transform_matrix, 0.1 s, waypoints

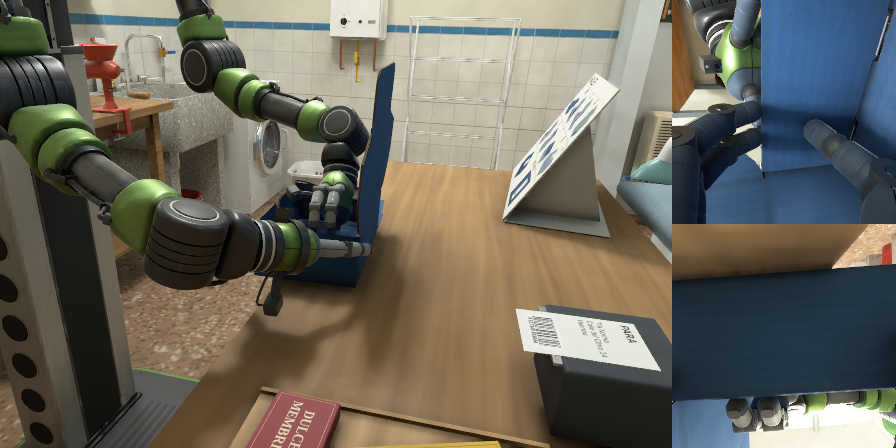R 515 -165 917, -5 93 -38, -100 -7 -2, 126, tips 0 -89 136, 12 85 140, -12 87 137. L 539 -152 929, 10 -98 -18, 2 18 -98, 31, tips 0 24 145, 12 -24 147, -12 -24 146. Base. Camera 715 -779 1206, -23 90 -37, 97 25 3
right matrix: 0.040 -0.998 -0.054 0.515 -0.374 -0.065 0.925 -0.165 -0.926 -0.017 -0.376 0.917; gripper: 0.126; thumb: 0.000 -0.089 0.136; index: 0.012 0.085 0.140; middle: -0.012 0.087 0.137
left matrix: -0.995 0.024 0.096 0.539 -0.090 0.183 -0.979 -0.152 -0.041 -0.983 -0.180 0.929; gripper: 0.031; thumb: 0.000 0.024 0.145; index: 0.012 -0.024 0.147; middle: -0.012 -0.024 0.146
base: 0.000 0.000 0.000

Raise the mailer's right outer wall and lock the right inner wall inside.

right matrix: 0.044 -0.997 -0.057 0.514 -0.382 -0.069 0.921 -0.164 -0.923 -0.018 -0.385 0.916; thumb: 0.000 -0.080 0.141; index: 0.012 0.076 0.144; middle: -0.012 0.081 0.140
left matrix: -0.995 0.024 0.096 0.539 -0.091 0.181 -0.979 -0.154 -0.041 -0.983 -0.178 0.924; gripper: 0.035; thumb: 0.000 0.028 0.147; index: 0.012 -0.023 0.147; middle: -0.012 -0.023 0.146
